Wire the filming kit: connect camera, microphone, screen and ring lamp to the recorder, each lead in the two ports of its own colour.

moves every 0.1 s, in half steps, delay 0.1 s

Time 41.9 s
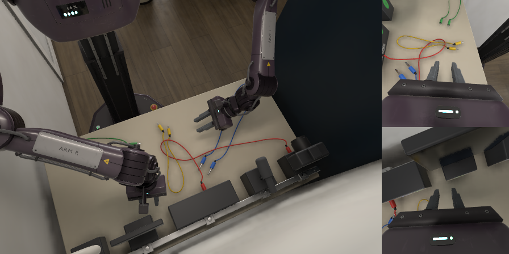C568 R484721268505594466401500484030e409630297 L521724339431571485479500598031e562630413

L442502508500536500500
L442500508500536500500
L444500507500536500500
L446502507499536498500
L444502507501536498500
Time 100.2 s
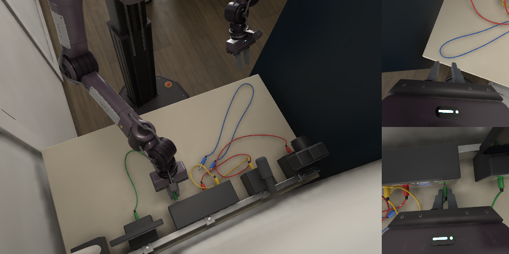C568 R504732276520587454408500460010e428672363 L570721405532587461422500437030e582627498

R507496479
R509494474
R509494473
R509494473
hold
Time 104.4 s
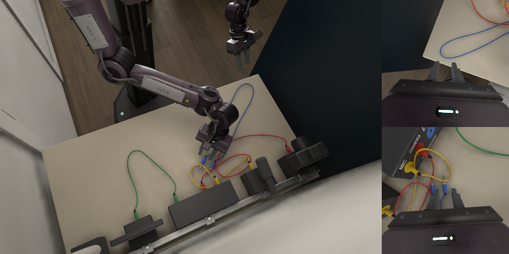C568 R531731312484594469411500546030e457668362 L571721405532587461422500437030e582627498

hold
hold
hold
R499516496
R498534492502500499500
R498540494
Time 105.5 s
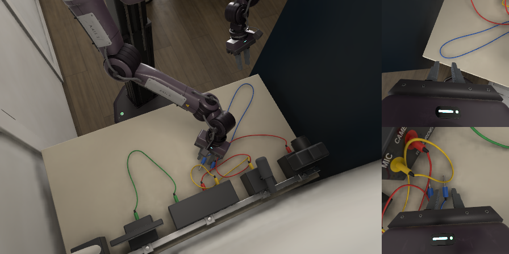C568 R531742311485594470411500546030e461667365 L571721405532587461422500437030e582627498

hold
R498498501500500500470
hold
hold
R496498501
hold
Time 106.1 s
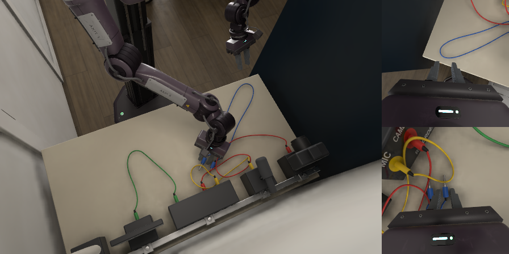C568 R531743311485594470411500546013e462667365 L571721405532587461422500437030e582627498

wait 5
R496498499
hold
hold
hold
R505494519
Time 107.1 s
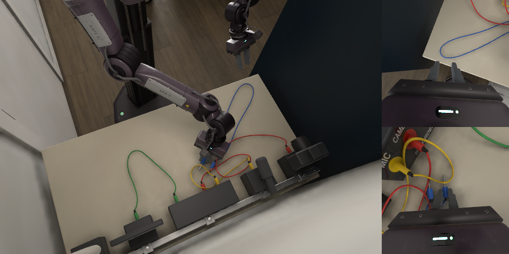C568 R531743311485594470411500545012e461667365 L570721405532587461422500437030e582627498

R516488535
R520466542500496500500
R517440539500490500500
R498422521500484500500
R477416500500480500500
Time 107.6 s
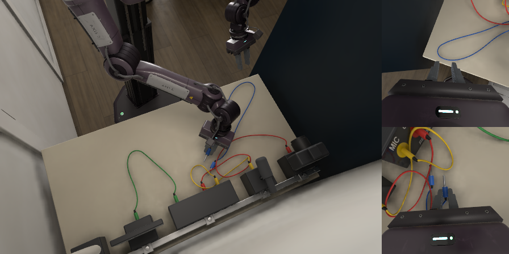C568 R535735319486594469409500542012e460668366 L571721405532587461422500437030e582627498

R444442476500480500500
R415476457501480502500
R405496450501482502500
R405502452500484500500
R405504452500486500500
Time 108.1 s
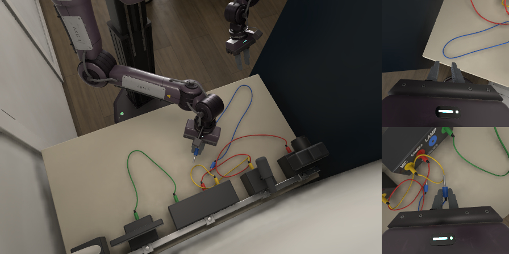C568 R519723312492594467403500524012e440671362 L570721405532587461422500437030e582627497

R405504452498486501500
R405504452498484501500
R405504452500484500500
R407504451500484500500
R407504451500484500500e481508543
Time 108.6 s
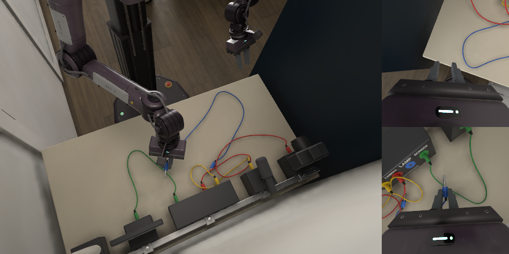C568 R493724299497594466400500509012e424675373 L570721405532587461422500437030e582627498

R405504452500486500500e492506538
R405504452498486501500e507506533
R408506453498484501500e518506526
R406504454500484500500e524504512
R405502452500486500500e527502499
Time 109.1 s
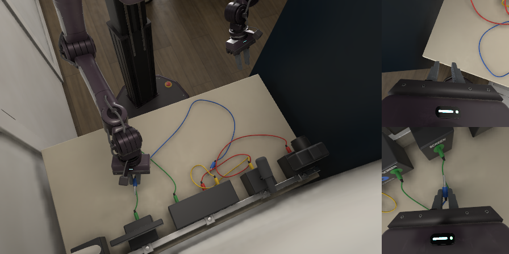C568 R468726285502594466400500494012e424677384 L570721405532587461422500437030e582627498

R405504452500486500500
R404506454500486500500
R406504454498486501500
R407504451498484501500
R413506450500482500500
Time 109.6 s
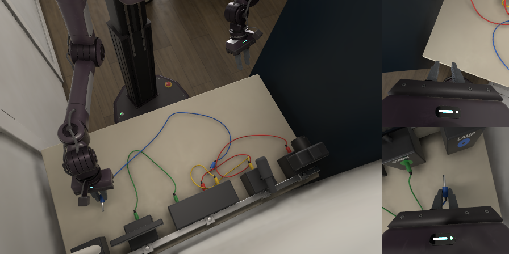C568 R442727272508594466402500479012e431677379 L570721405532587461422500437030e582627498

R440516442500478500500
R470526436501476502500
R495520443501484502500
R511510459498492501500
R511502480
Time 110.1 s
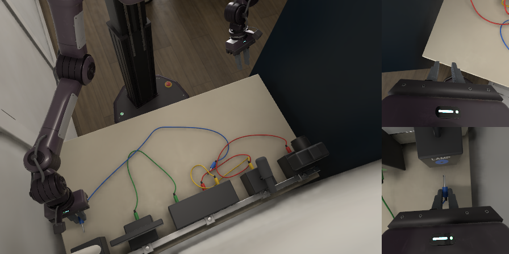C568 R429733256514594469408500461012e427671360 L570721404532587461422500437030e582627498

hold
hold
hold
hold
hold
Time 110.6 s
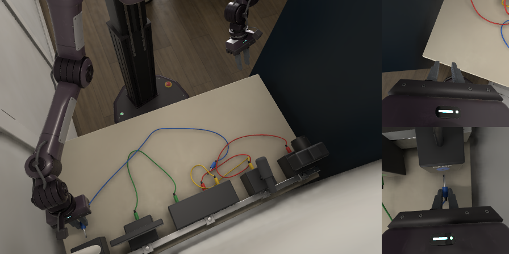C568 R430733253514594468409500460012e426670358 L570721405532587461422500437030e582627498

hold
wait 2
R501498504
R501498504
hold
hold
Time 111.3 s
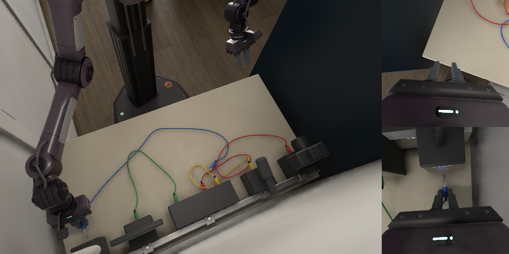C568 R431733253514594468408500460012e426670358 L570721405532587461422500437030e582627498

R503498495
R506498490
R507498488
R507500488
R505498488
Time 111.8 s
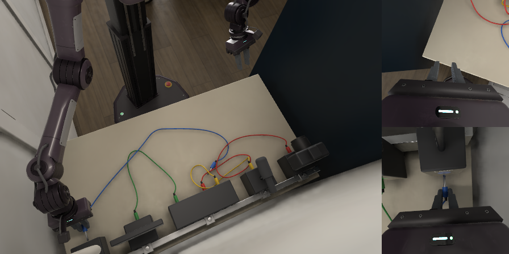C568 R432733250514594469408500460012e427669356 L570721405532587461422500437030e582627498

R504498491
R505496495
R502498499
R501498502
hold
R501498502
R503498495
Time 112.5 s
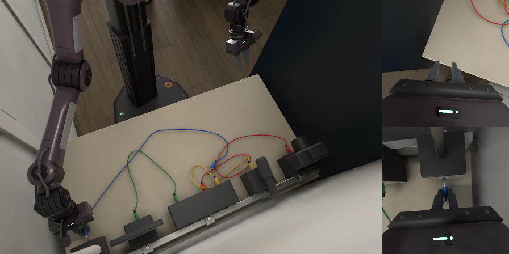C568 R433733248514594469408500460012e427667353 L570721404532587461422500437030e582627498

R507498488
R510496483
R511496480
R511496478
R510494476
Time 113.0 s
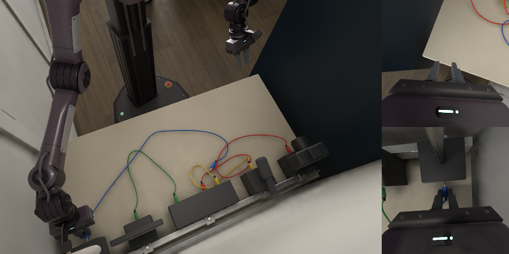C568 R434733245513594469408500460012e427665350 L570721405532587461422500437030e582627497

R515494471
R516492467
R513492471
R511492478
R509492481
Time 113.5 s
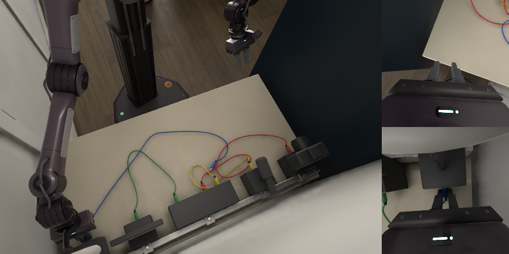C568 R435733243513595471408500460012e427662345 L570721405532586461422500437030e582627497

hold
R510492483
R506494492
R501498502
R501498504
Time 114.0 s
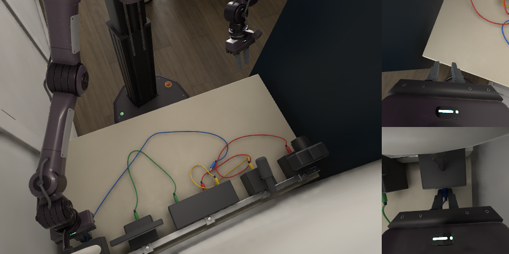C568 R435733243513595470408500460012e427663347 L570721405532587461422500437030e582627497

hold
hold
hold
R499496504500500500500
hold
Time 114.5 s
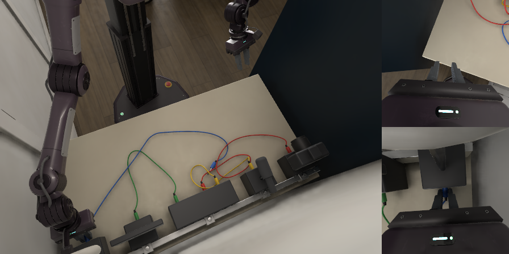C568 R435733243513594469408500460012e427664348 L570721404532587461422500437030e582627498

hold
R499498504
R499498504500500500518
hold
hold
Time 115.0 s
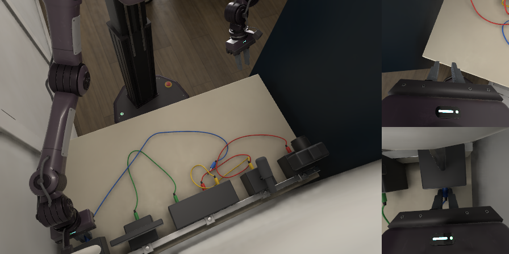C568 R435733243513594469408500460012e427664348 L570721405532587461422500437030e582627498

hold
hold
R499496502
hold
hold
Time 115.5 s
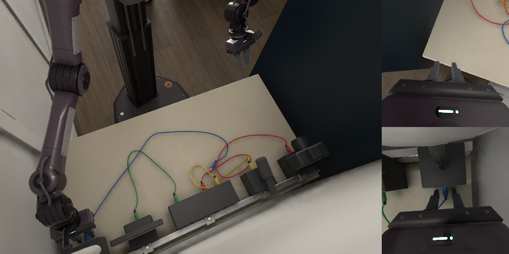C568 R435733243513594469408500460030e427664348 L570721405532587461422500437030e582627498

hold
hold
R496486516498498499500
R488472532
R483458550499500498500
R485450564500502500491
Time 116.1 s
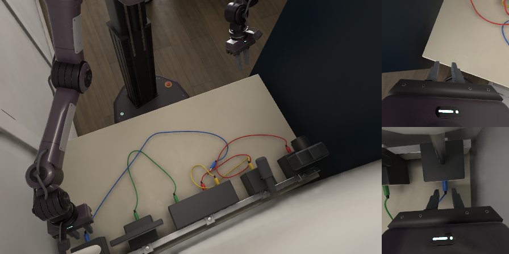C568 R433729248514594468409500459030e427666352 L570721404532587461422500437030e582627498

R510460572500508500500
R543474571502516499500
R570488565502520499500
R587500557500522500500
R587504552500522500500
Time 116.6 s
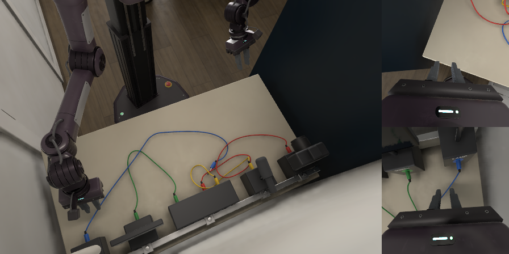C568 R443722266510594467404500471021e433675371 L570721405532587461422500437030e582627498

R585504553500522500500
R585504553500522500500
R585504551499522498500
R585502551499522498500
R587504552500520500500
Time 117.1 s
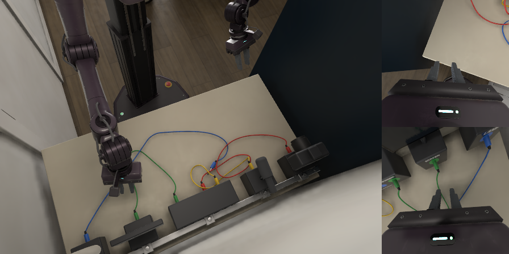C568 R468723280502594466400500493021e427676380 L570721405532587461422500437030e582627498

R587504552500520500500
R585504553502522499500
R585504553502522499500
R585504553499520498500
R584504555499520498500
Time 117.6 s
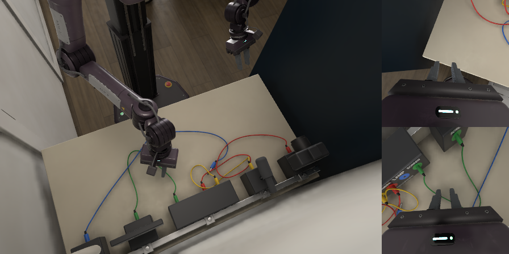C568 R492724294495594466401500515021e424674372 L570721405532587461422500437030e582627498

R584502555500522500500
R585502553500522500500
R587502552502522499500
R585504553502522499500
R584506549499520498500
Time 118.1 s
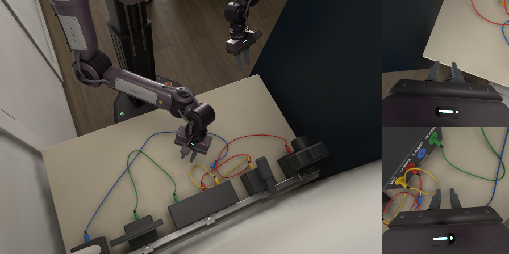C568 R517725309487594468407500536021e439671362 L570721405532587461422500437030e582627498

R582512525499520498500
R572520497500522500500
R550522478502516499500
R525518472501508498500
R505510482
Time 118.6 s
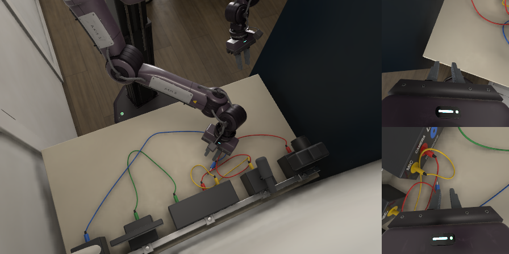C568 R536730310482594471415499552021e463665362 L571721405532587461422500437030e582627498

hold
hold
R496498501
hold
hold
